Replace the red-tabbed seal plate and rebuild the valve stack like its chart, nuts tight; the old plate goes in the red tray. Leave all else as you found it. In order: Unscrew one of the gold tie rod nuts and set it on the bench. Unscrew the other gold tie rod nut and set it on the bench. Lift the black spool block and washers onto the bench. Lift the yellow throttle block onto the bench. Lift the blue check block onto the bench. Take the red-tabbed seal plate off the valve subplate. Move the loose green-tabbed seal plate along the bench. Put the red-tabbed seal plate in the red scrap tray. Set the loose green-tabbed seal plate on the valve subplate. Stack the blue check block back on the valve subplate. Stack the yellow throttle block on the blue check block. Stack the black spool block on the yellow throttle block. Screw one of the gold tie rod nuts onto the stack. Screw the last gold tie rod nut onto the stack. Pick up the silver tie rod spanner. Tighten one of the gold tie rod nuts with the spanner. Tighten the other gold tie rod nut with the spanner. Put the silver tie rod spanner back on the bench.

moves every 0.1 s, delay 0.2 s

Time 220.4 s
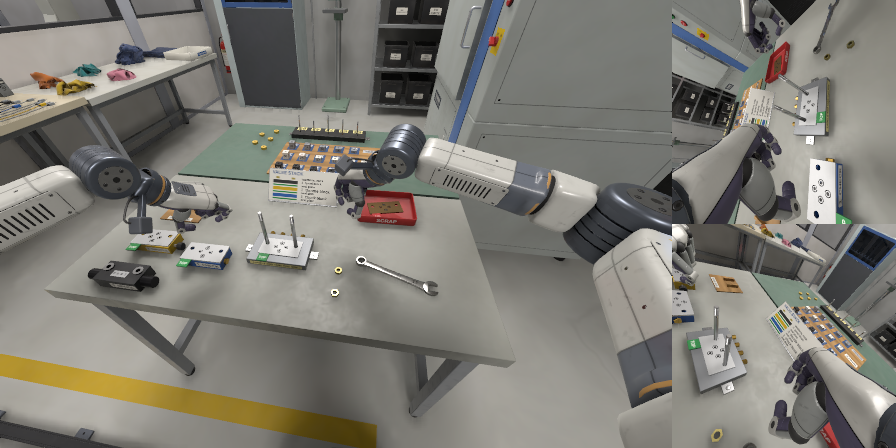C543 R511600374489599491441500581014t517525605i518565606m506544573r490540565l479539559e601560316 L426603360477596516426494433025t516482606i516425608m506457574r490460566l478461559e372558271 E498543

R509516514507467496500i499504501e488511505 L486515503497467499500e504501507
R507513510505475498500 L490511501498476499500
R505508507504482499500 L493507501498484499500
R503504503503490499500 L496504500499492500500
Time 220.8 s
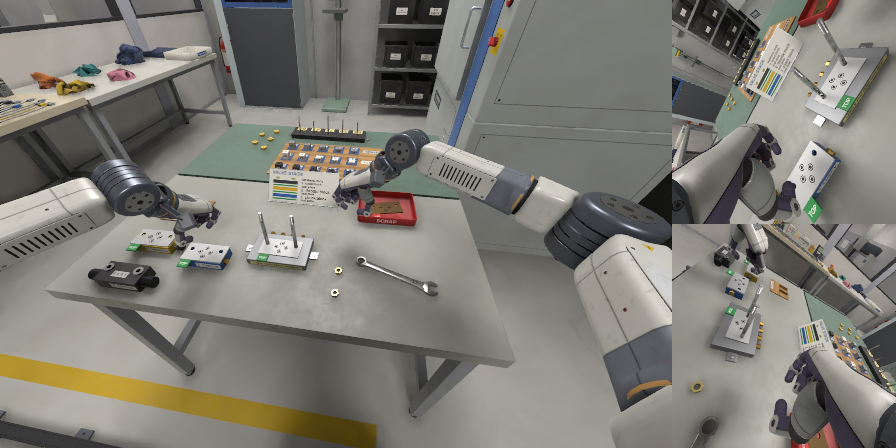C543 R516608381499600497409500542015t517526606i517568607m506544574r490540566l479539560e597565317 L420611361475597498468490406025t516482606i516425608m506457574r490460566l478461559e373558273 E498543

hold
hold
L501500500500500500500
hold
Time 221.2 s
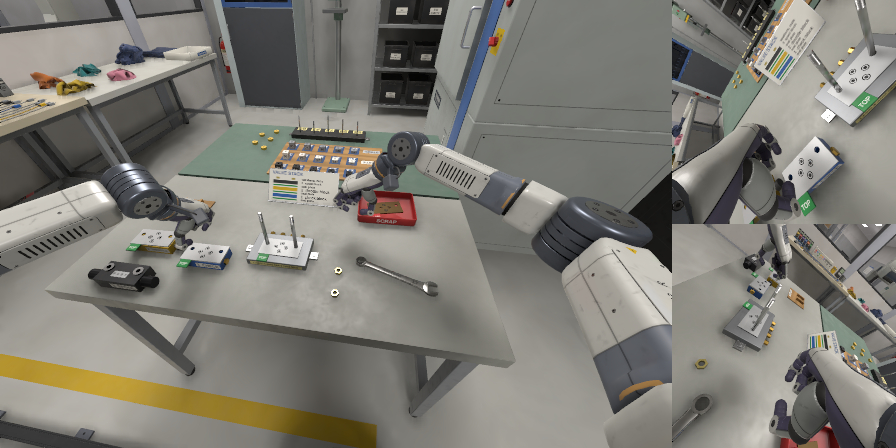C543 R517610382500600500405500530016t517526606i517569607m506544574r490540566l479539560e596566318 L418612361475597495478489403025t516482606i516425608m506457574r490460566l478461559e374559274 E498543

L500500500
Lt500501503i500498504m500500502r500500501
Lt502507511i500490513m499499517r500502509l501501503
Lt503517517i502478517m498480540r498493535l501501520
Lt498526514i503477512m498456547r495462553l498482543
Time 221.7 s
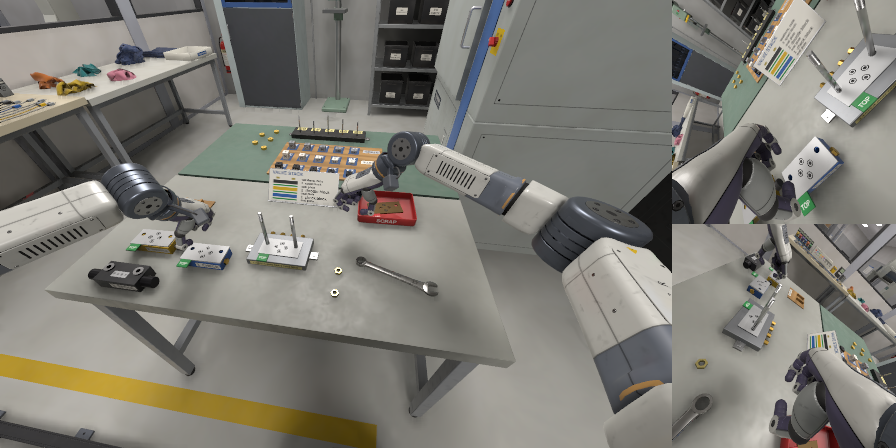C543 R517609382500600500405500530016t517526606i517569607m506544574r490540566l479539560e596566318 L418612361475597495478489403027t516482608i516423610m506457576r490460566l478461560e374559274 E498543

Lt500523506i505482503m499445533r496438544l493446543
Lt497514500m500457513r497446522l491437523
Li502496499m500475500r502470503l495456502
Lt498502499m500489499r502486498l499480493
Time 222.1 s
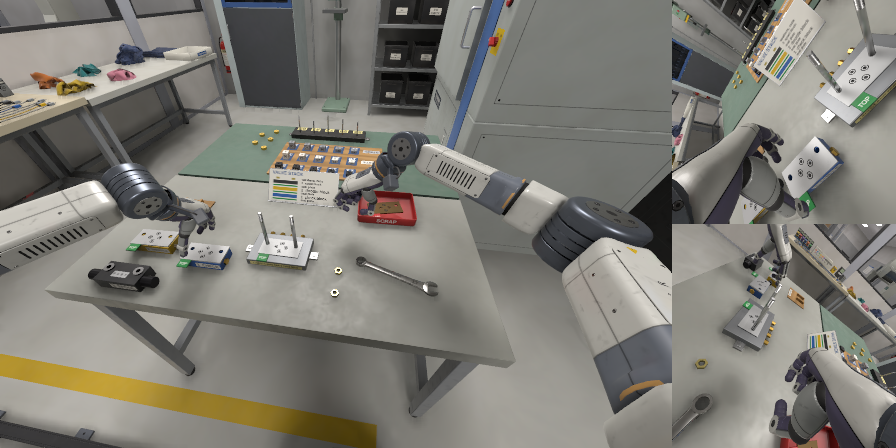C543 R517609382500600500405500530016t517526606i517569607m506544574r490540566l479539560e596566318 L418612361475597495478489403083t516507625i519398625m504419625r485429620l477445603e374559274 E498543

Ll501492496
hold
Lt500496501i500503501m500502500r500502500l500502501
Lt500484502i500516502m500512500r500512500l500509505
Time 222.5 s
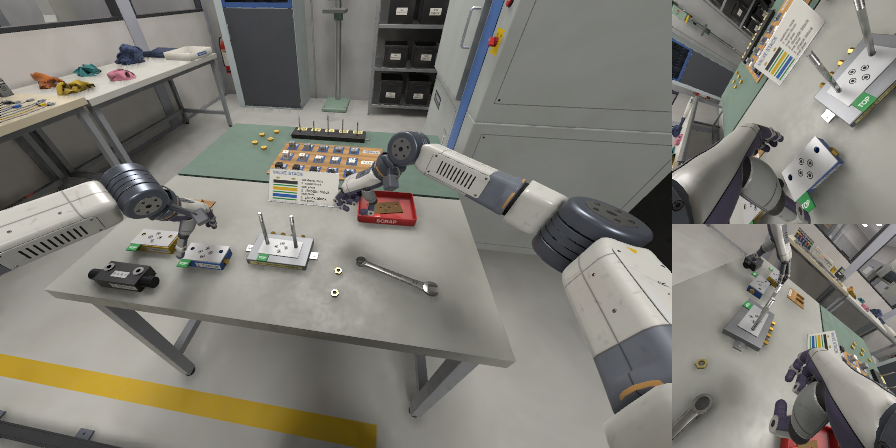C543 R517609382500600500405500530016t517526606i517569607m506544574r490540566l479539560e596566318 L418612361475597495478489403096t515512623i521394624m504394626r488394622l472398604e374559274 E498543

Lr500512500l500508504
Lt500493500i500511500m500511499r500512500l500508503
Lt500497500m500504500r500505500
Lt500499500m500505500r500503500
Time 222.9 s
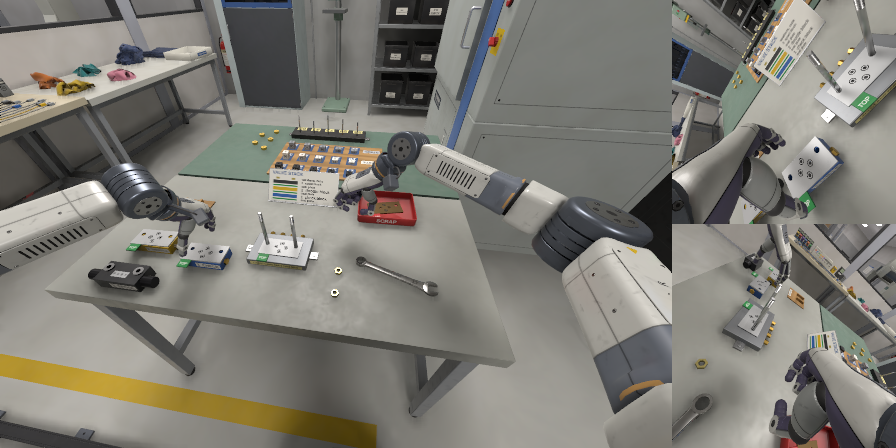C543 R517609382500600500405500530016t517526606i517569607m506544574r490540566l479539560e596566318 L418612361475597495478489403076t515498625i521409626m504404626r488405621l472406607e374559274 E498543

Lt500494500i500502500m500501500
Lt500499500i500500501m500501500
Li500499500m500501500
Li500499500
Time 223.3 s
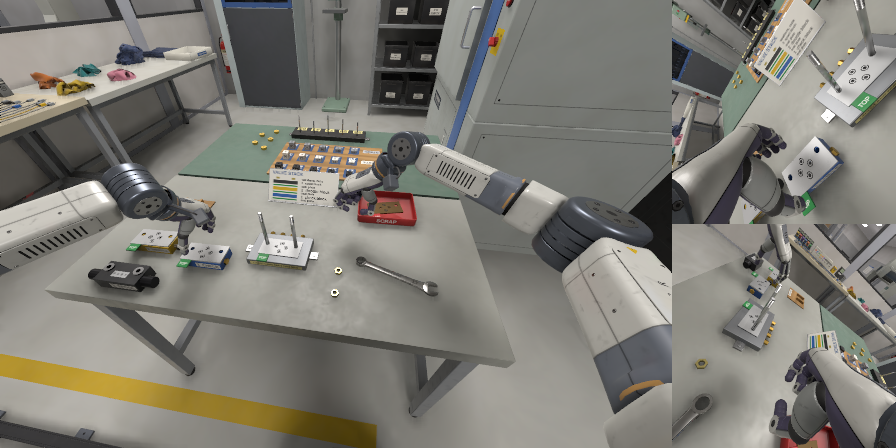C543 R517609382500600500405500530016t517526606i517569607m506544574r490540566l479539560e596566318 L418612361475597495478489403070t515495625i521411626m504409625r488409621l473412609e374559274 E498543

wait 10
L500507500
L500514499
L500519499
L500520499
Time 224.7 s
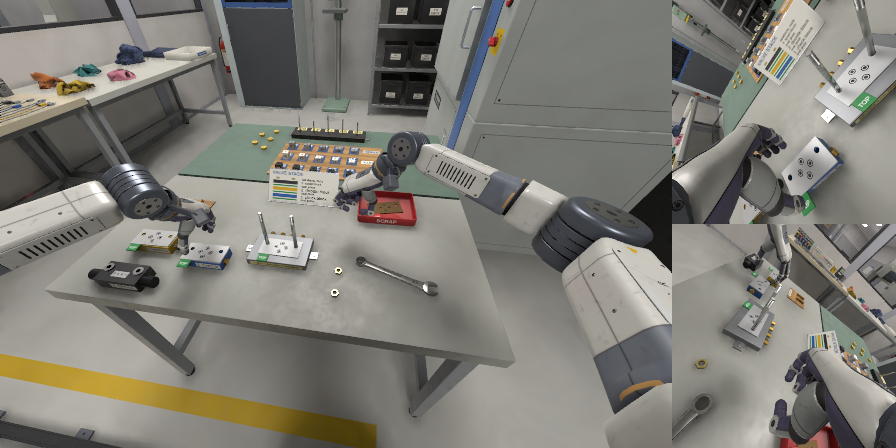C543 R517609382500600500405500530016t517526606i517569607m506544574r490540566l479539560e596566318 L418614361475597495478489403071t515496625i521410625m504410625r488409621l473412609e374560274 E498543

L500517499
L500512499
L500510500
L500511500r500502500l500498499
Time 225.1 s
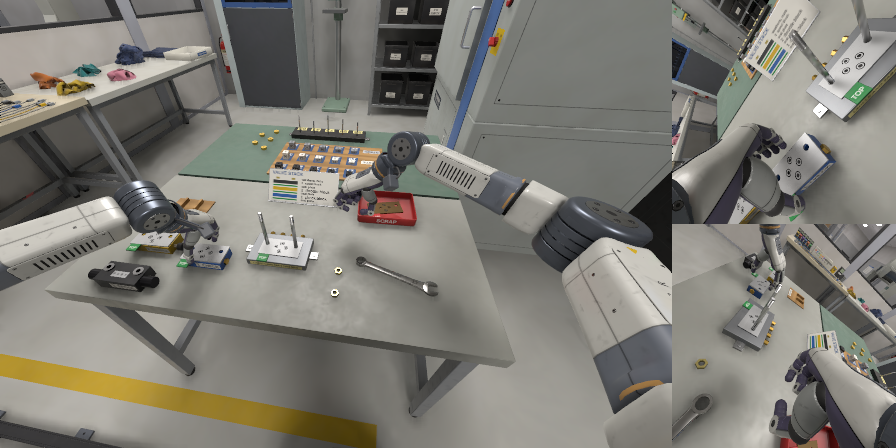C543 R517609382500600500405500530016t517526606i517569607m506544574r490540566l479539560e596566318 L418621360475597494478489403071t515496625i521410625m504410625r488409621l473412609e374562274 E498543

L500511500t500493500i500503500m500502500
L500511500t500496500i500504500m500505500r500504500l499500500
L500508500t500499500i500501500m500501500
Lt500488500i500507500m500505500l499498499
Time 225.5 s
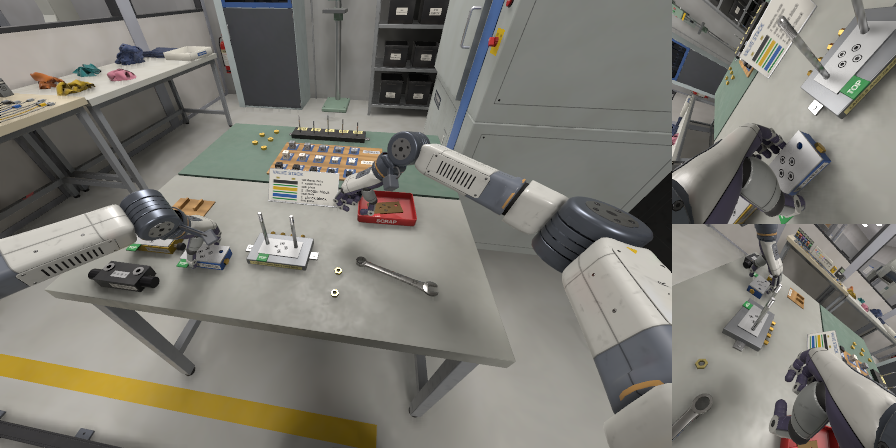C543 R517609382500600500405500530016t517526606i517569607m506544574r490540566l479539560e596566318 L418625360475597495478489403070t515495625i521411625m504410625r488411621l473413610e374563274 E498543

Lt500501500i500501500m499500500
Lt500490500i500505500m500504500r500505500l500501499
Lt501480496i500512499m500507499r500506500l499503499
Lt502466492i500519498m500511498
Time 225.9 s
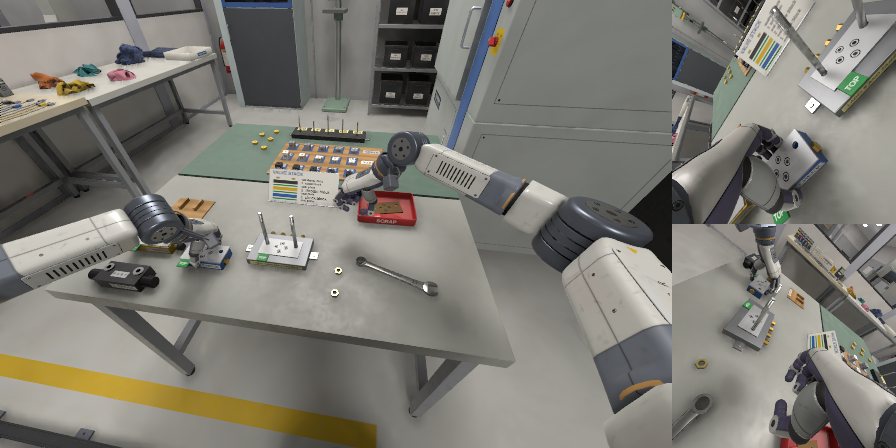C543 R517609382500600500405500530016t517526606i517569607m506544574r490540566l479539560e596566318 L418627360475597495478489403056t515487625i521416626m504414625r488414621l473415610e374564274 E498543

Lt502473494i500516498m500507499
Lt501477495i499518498m500510499r500506500l500504499
Lt502471492i499522497m500512498r500504500
L500499500t502465490i499524496m500513498r500505500
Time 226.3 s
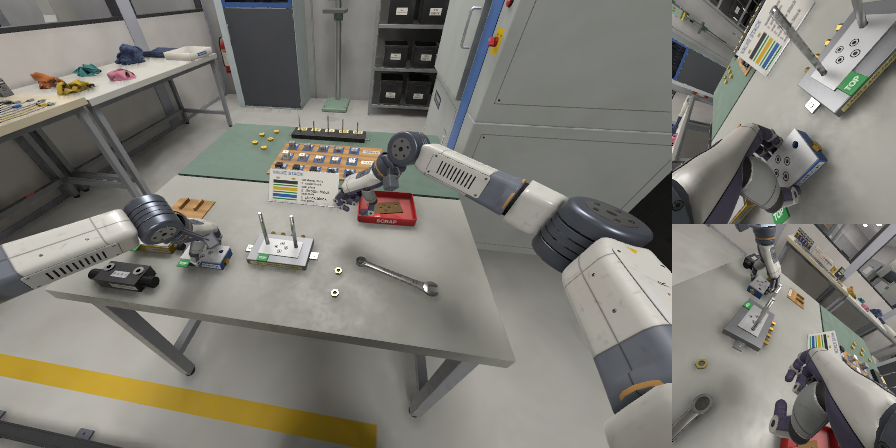C543 R517609382500600500405500530016t517526606i517569607m506544574r490540566l479539560e596566318 L418627360475597495478489403050t516483625i521417625m504418625r488420622l472421609e374564274 E498543

L500498500t503459485i500527494m501513497r500505499
R500500500 L500497500t503458485m501513497
L500495500t503456484i500529494m501515497r500506499l500502500
L500493500
L500491500t502458485i499528494r500505499
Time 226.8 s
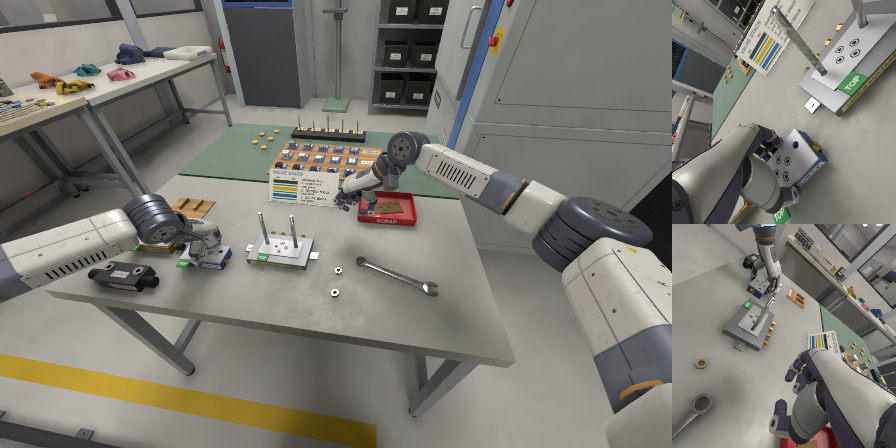C543 R517610382500600500405500530016t517526606i517569607m506544574r490540566l479539560e596566317 L418627360475597494478489403050t516483625i521418625m504419625r487421621l473423609e374564274 E498543

L500491500t502462487i499525495m500513497
L501492500t501465489i499523496m500512497r500504500
L501495500t501468491i500522497m500511498
Lt500469492i500521497r501503500
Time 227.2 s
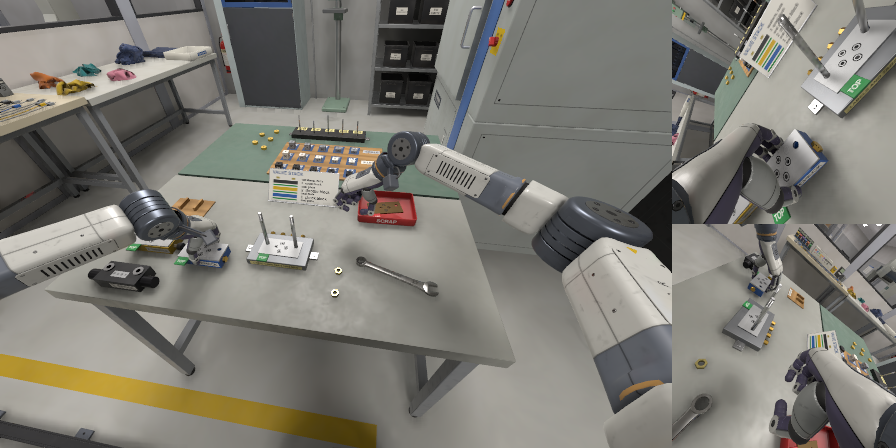C543 R517610382500600500405500530016t517526606i517569607m506544574r490540566l479539560e596566318 L418624360475597495478489403050t516484625i521418625m504419625r487421621l472424609e374563274 E498543

Lt500470492
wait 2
L501498499t500468492
L501497499t501466490i499522496r500504499
hold
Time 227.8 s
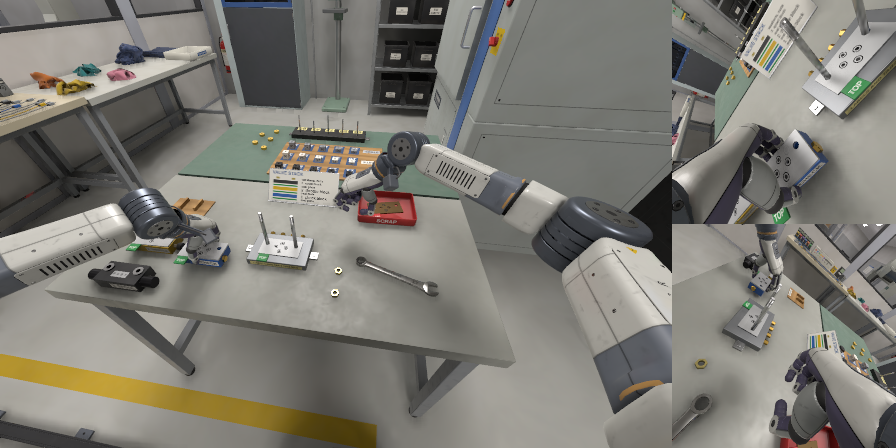C543 R517610382500600500405500530016t517526606i517569607m506544574r490540566l479539560e596566318 L418624360475597495478489403050t516484625i521418626m504419626r488421622l472425609e374563274 E498543

hold
Lt501464489i500523496m500512497
Li500524496
L500492500
L500480500
L501467500i500523496e498487499
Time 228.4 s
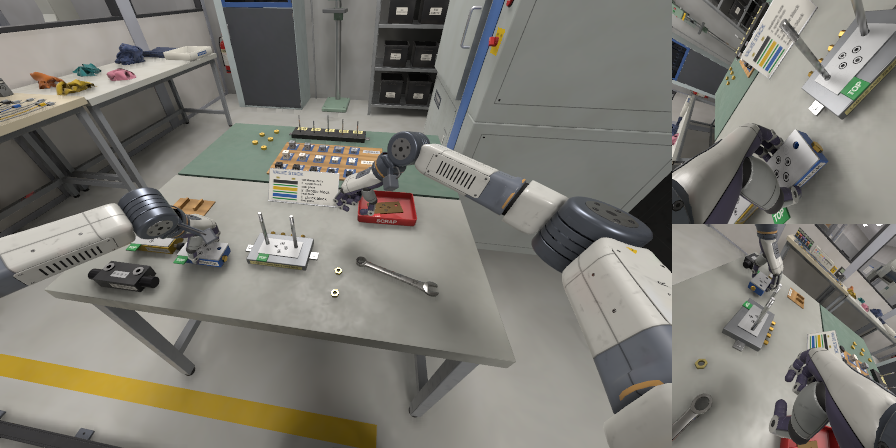C543 R517610382500600500405500530016t517526606i517569607m506544574r490540566l479539560e596566318 L418624360475597494478489403050t516484624i521418626m504419625r488421621l472425609e374563274 E498543

L501458500500500500500e500484502
L504455500e500485502
L510455501t501465490e503486507
L519459502e507487514
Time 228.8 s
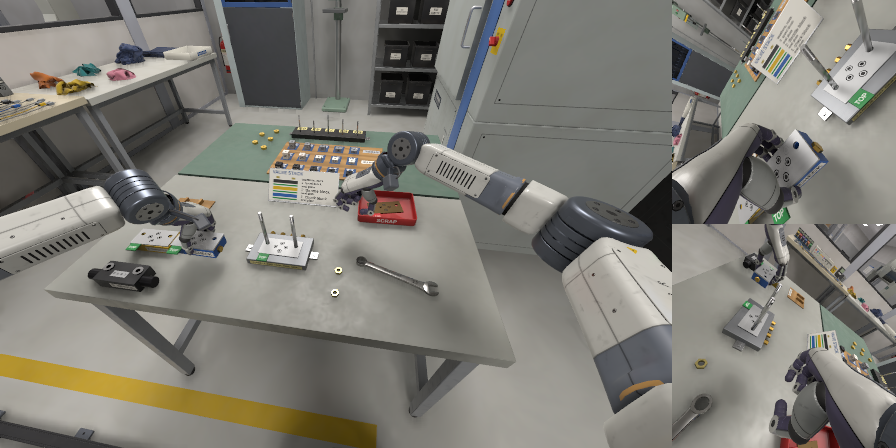C543 R517609382500600500405500530016t517526606i517569607m506544574r490540566l479539560e596566318 L419612360475597494478489403050t516484624i521418626m504419625r488421621l473425609e374559274 E498543

L528465504e512488520
L537473504e516489525
L543477505
L548482506t500466490i499522496
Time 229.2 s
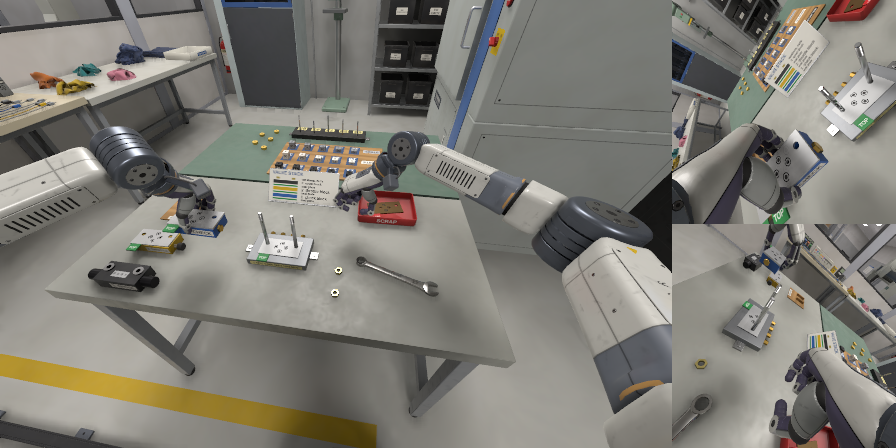C543 R517610382500600500405500530016t517526606i517569607m506544574r490540566l479539560e596566318 L427595361476597494478489403050t515484625i521418626m504419625r488421621l472425609e378552281 E498543

L549487506
L549491505
L548495505e531492529
L543499505
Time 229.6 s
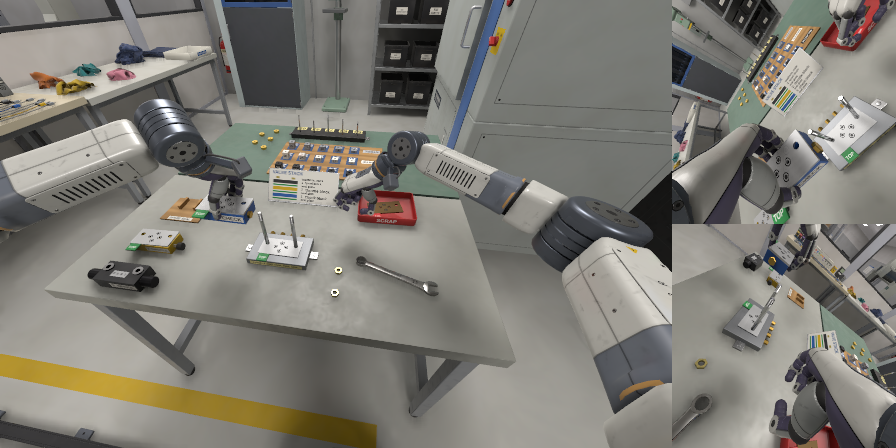C543 R517609382500600500405500530016t517526606i517569607m506544574r490540566l479539560e596566318 L447588364475597494478488403050t515484624i521418625m504419625r488421621l472425609e389550295 E498543

L535502504
L525504503
L514504501
L507504500
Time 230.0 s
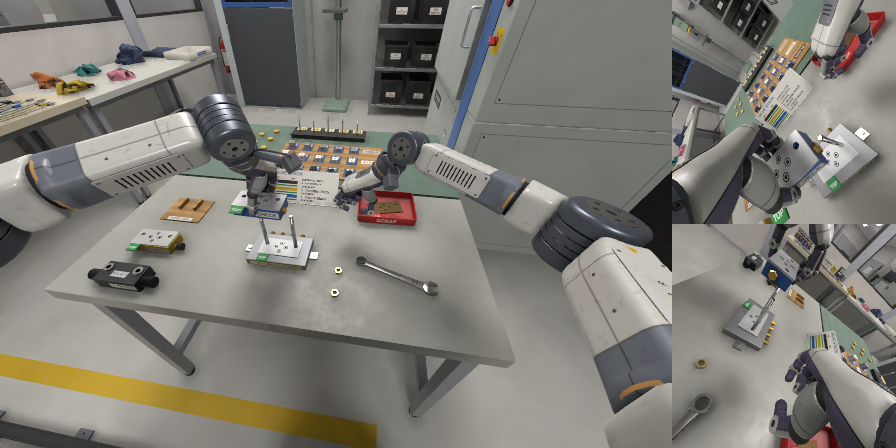C543 R517609382500600500405500530016t517526606i517569607m506544574r490540566l479539560e595566317 L464588366475597494478489403050t515484624i521418625m504419625r488421621l473425609e399548304 E498543

L502502500
L501501500
hold
hold
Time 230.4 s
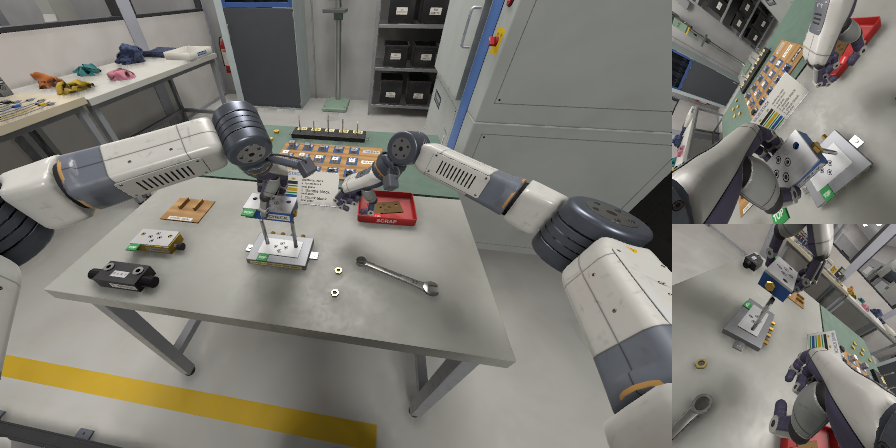C543 R517609382500600500405500530016t517526606i517569607m506544574r490540566l479539560e596566318 L467590366475597494478489403050t515484624i521418625m504419625r488421621l473425609e401549305 E498543

hold
L500500500500500499500
L500503500
L500503500500499499500
L500502499
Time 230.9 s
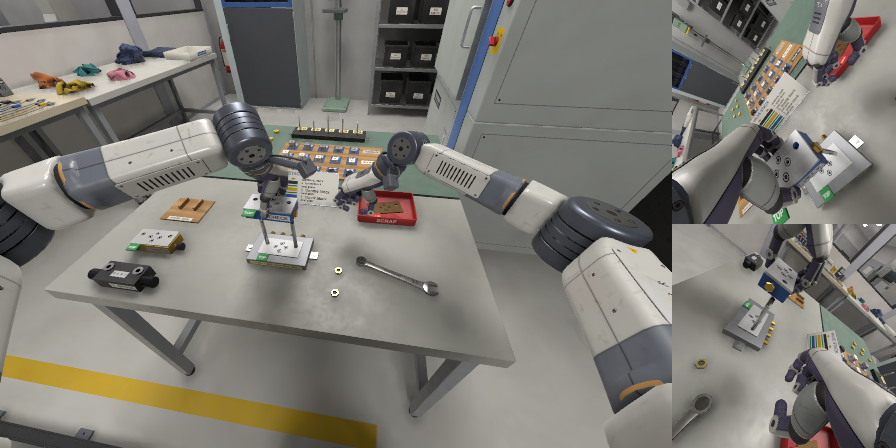C543 R517609382500600500405500530016t517526606i517569607m506544574r490540566l479539560e596566318 L467591366476597494478489403050t515484624i521418625m504419625r488421621l473425609e401550305 E498543

hold
hold
L501498500
hold
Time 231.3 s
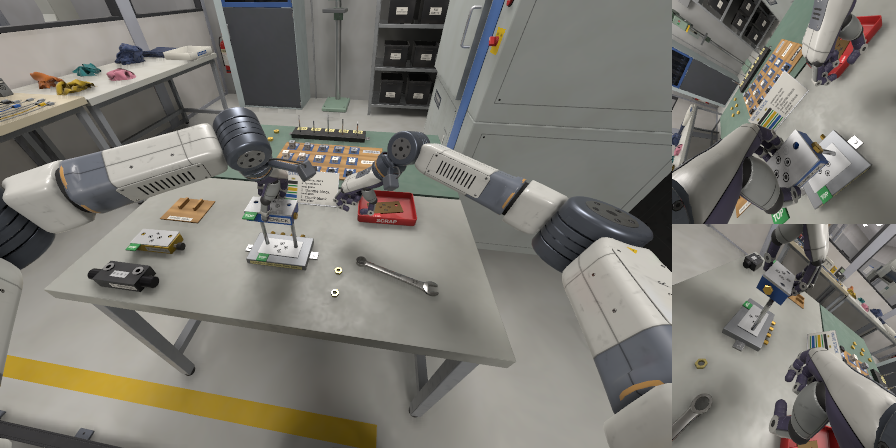C543 R517609382500600500405500530016t517526606i517569607m506544574r490540566l479539560e596566317 L467593366477597494479489403050t515484624i521418625m504419625r488421621l473425609e400551304 E498543

hold
L500499500
L500500500
L500501500
L500502500
L500501499
L500501499
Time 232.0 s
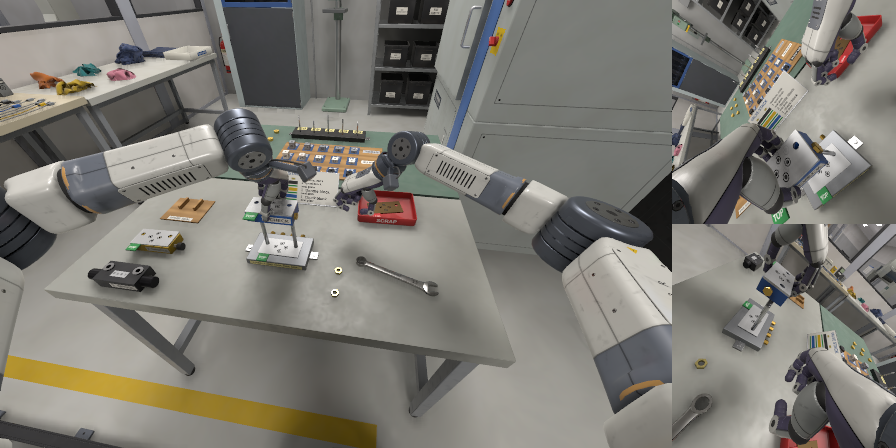C543 R517609382500600500405500530016t517526606i517569607m506544574r490540566l479539560e596566318 L467593366477597494478489403050t515484624i521418625m504419625r488421621l473425609e400551305 E498543

hold
hold
hold
L501502500t502466490m501512497
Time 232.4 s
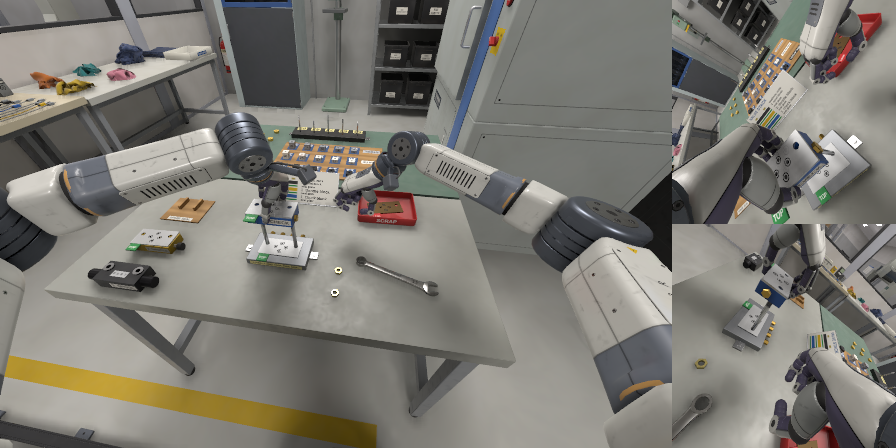C543 R517609382500600500405500530016t517526606i517569607m506544574r490540566l479539560e596566318 L467594366477597494478489403050t515484624i521418625m504419625r488421621l473425609e400552304 E498543

L501507500501500500500
L500508500
L500507499
L501504499
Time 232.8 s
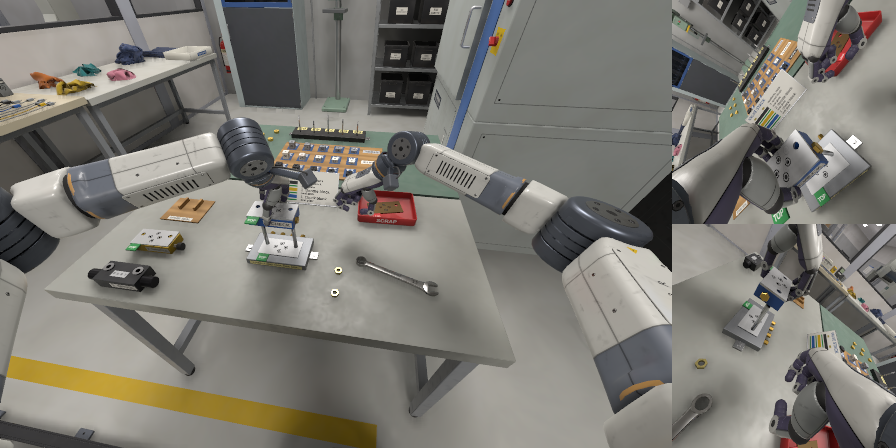C543 R517609382500600500405500530016t517526606i517569607m506544574r490540566l479539560e596566317 L467597366477597495478489403050t515484624i521418625m504419625r488421621l473425609e400553304 E498543

L501502500
hold
L500499500500499500500
hold
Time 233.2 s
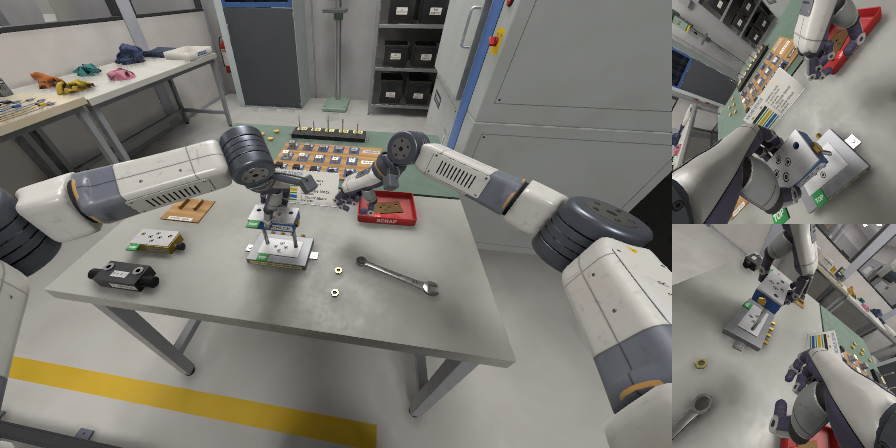C543 R517609382500600500405500530016t517526606i517569607m506544574r490540566l479539560e596566318 L467599367477597495479490403050t515484624i521418625m504419625r488421621l473425609e400554304 E498543

L500499499500500500500
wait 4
L500499500
hold
hold
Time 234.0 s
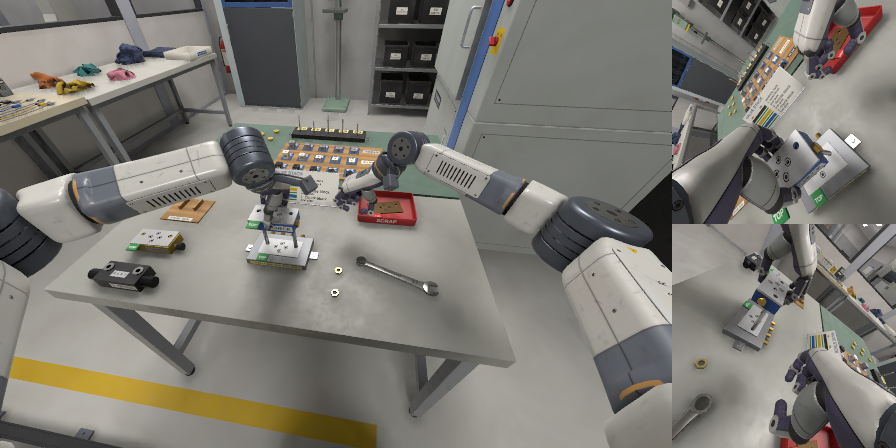C543 R517609382500600500405500530016t517526606i517569607m506544574r490540566l479539560e596566318 L467599366477597494479489403050t515484624i521418625m504419625r488421621l473425609e400554304 E498543

hold
L500499499500501500500
L500500499500502500500
hold
L500500500
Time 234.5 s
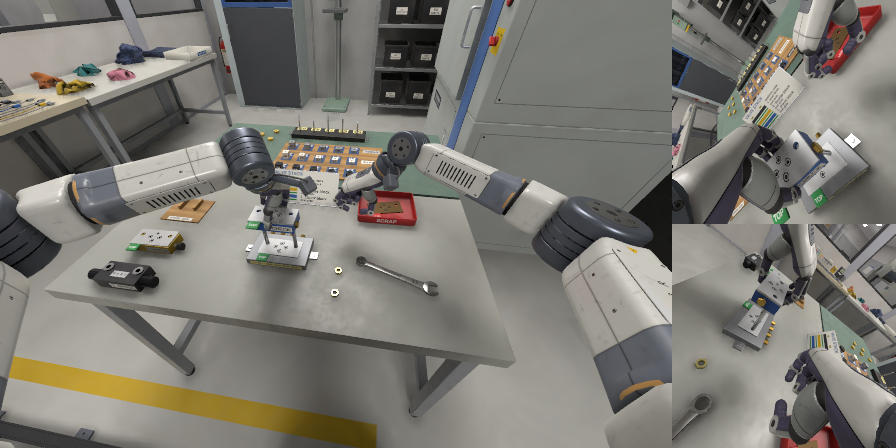C543 R517609382500600500405500530016t517526606i517569607m506544574r490540566l479539560e596566318 L467600366477597495478489403050t515484624i521418625m504419625r488421621l473425609e400555304 E498543

hold
L500500500
L500500499
L500500499
